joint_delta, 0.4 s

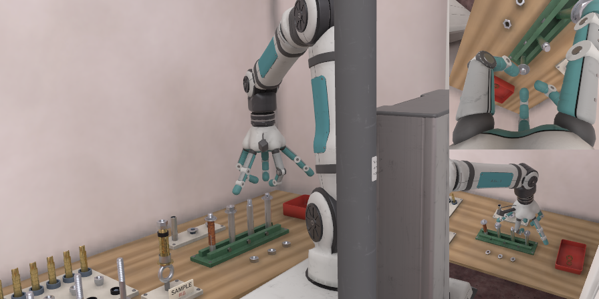R joints 34 4 113 -1 63 -16, 425 -251 956, 0 -1 -100, 95 -30 0, 37, tips 0 -27 133, 110 -36 132, 16 22 133, -16 22 133, -112 -37 129. Torso joints 538. Camera -417 850 1337, 65 -73 -20, -76 -65 -5

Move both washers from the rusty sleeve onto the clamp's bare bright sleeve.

R374438569504498538499t500500500i503499497m500500500r500500500l500501501
